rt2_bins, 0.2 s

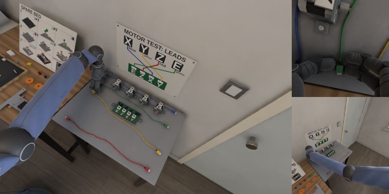R 964 -107 2, -1 0 -100, -99 -13 1, 20, tips 0 -22 158, 15 21 160, -15 21 160. Base. Camera 493 -522 838, 54 12 -83, 43 -89 15

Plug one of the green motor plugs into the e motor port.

0 129 127 127 128 128 128 219 128 128 128 128 128 128 128 128 128 128 128 128
